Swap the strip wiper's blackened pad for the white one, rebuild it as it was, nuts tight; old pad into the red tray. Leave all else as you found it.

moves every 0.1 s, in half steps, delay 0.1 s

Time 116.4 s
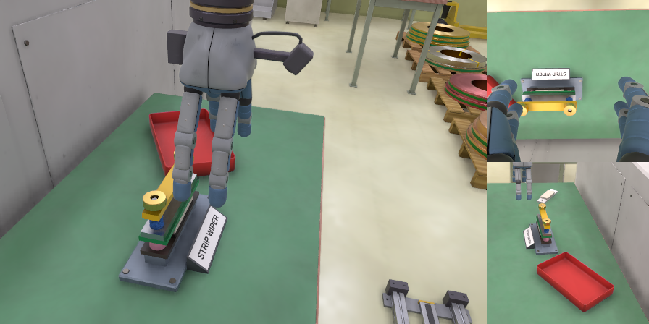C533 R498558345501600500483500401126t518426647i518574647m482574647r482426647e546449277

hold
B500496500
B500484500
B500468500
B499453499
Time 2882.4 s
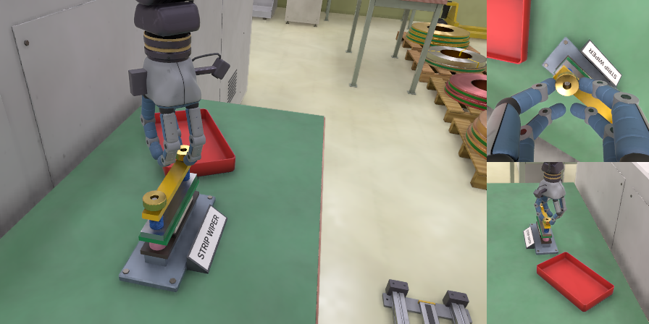C533 R479576373500600500552500415027t518478647i518521647m482511643r482489644e536457322

R497500508500560500500t500500499i500501499m500502500r500498500
R496500515498588500500t500499500i500502500m500503501r500497500
R498500516498608500500t500496500i500505500m500506501r500494501
R502500518498616500500t500493499i500507500m500512502r500488501
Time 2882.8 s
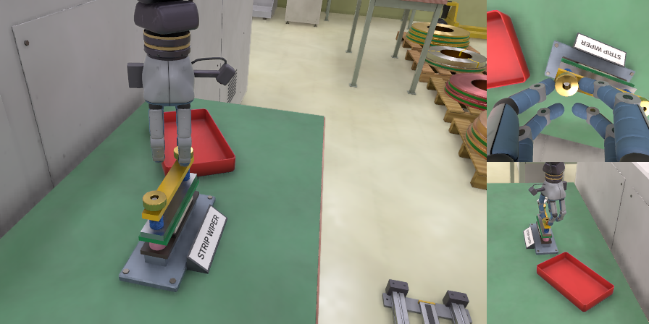C533 R479576376500600500499500400031t518476647i518523646m482514644r482486644e535458324

R506500517500616500500t500495499i500505500m500512502r500488502
R508502517500616498500t500498500m500510502r500490502
R510502513498616498500
R513500511498618500500m500503501
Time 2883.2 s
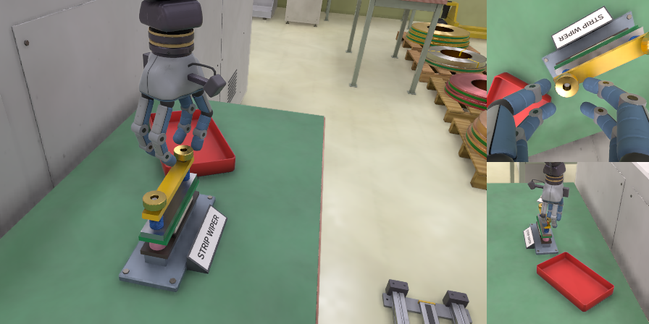C533 R480576379500600500434500425040t518471647i518528646m482526646r482474646e535458325

R517498508500618500500
R517500504500616500500r500499500
R516502502500616500500m500501500
R518500498498616500500
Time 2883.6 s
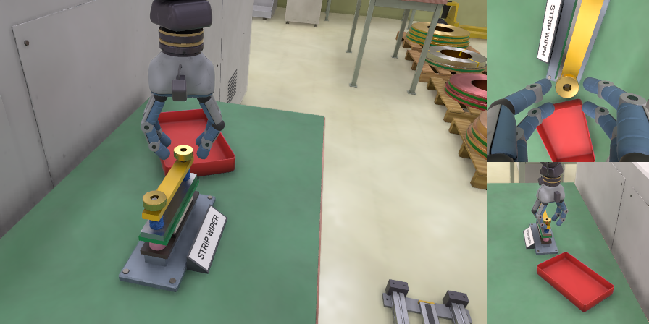C533 R484576380500600500400500507040t518472647i518528646m482527647r482472647e537458326

R517500494498618500500
R515500492498618500500
R513500488500616498500
R511500487500616498500
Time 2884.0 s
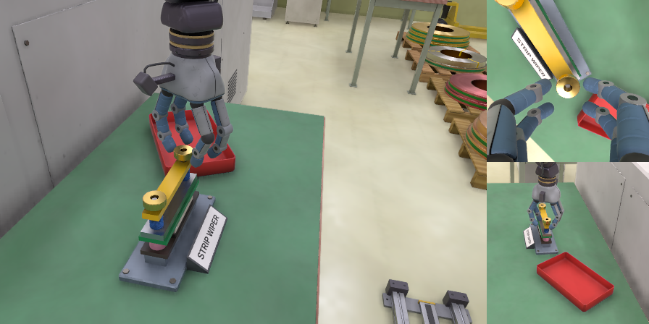C533 R486576379500600500430500571040t518472647i518528646m482528647r482472647e539457325

R507500487500592500500
R503500494500550500500
hold
hold
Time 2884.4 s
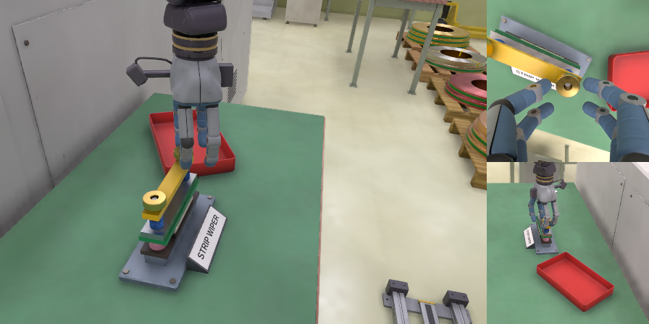C533 R488576377500600500475500597040t518472647i518528646m482528647r482472647e540455323

hold
Rt500504500i500497500m500497500r500503500
Rt500506500i500495500m500493500r500505500
Rt500506500m500495500
Rt500506500i500495500m500495500r500505500
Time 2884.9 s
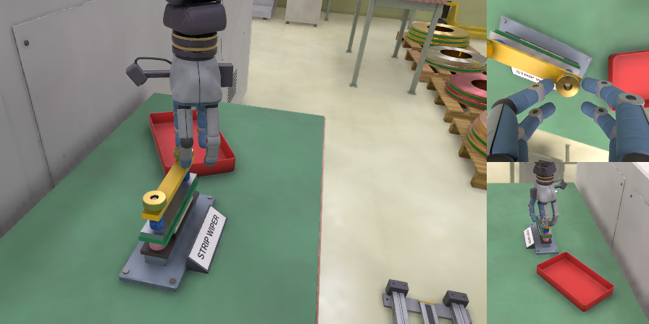C533 R488576377500600500475500597033t518476647i518525646m482524647r482475647e540456323

Rt500505500i500495500m500495500r500505500
Ri500495500r500505500
Rt500504498i500495498m500495498r500505498
Rt500509496i500489496m500491496r500509496
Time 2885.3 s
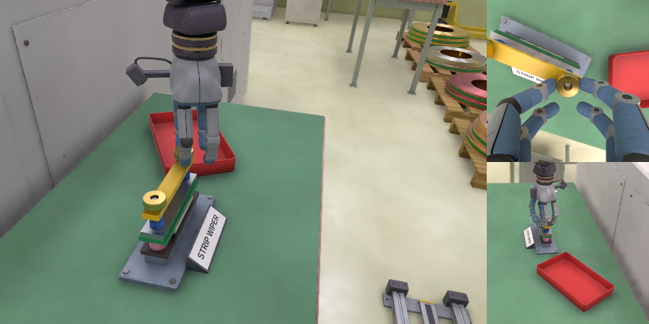C533 R488576377500600500475500597026t518479647i518522647m482519646r482481646e540455323

Rt500512495i500484494m500487495r500513495
Rm500489496
R500500500500494500500t500513495i500483494m500492497r500508497
R498500502500486500500t500513496m500496499r500504499
